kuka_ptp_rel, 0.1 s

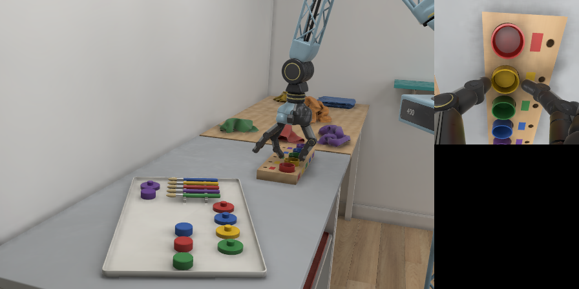R joints 39 37 -3 130 4 13 -14, 421 -326 73, -1 -2 -100, 86 -51 0, 48, tips 0 -37 176, 30 115 164, 0 34 178, -30 116 163. Torso joints 553. Base. Camera 962 1182 510, -18 -95 -25, -98 18 4

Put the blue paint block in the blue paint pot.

PTP_REL {A1 -2.30, A2 -0.27, A3 -0.34, A4 -0.16, A5 0.52, A6 0.51, A7 1.51}
GRIP(52.9)
SET_ring({ring_x 0.0, ring_y 1.8, ring_z -1.8})
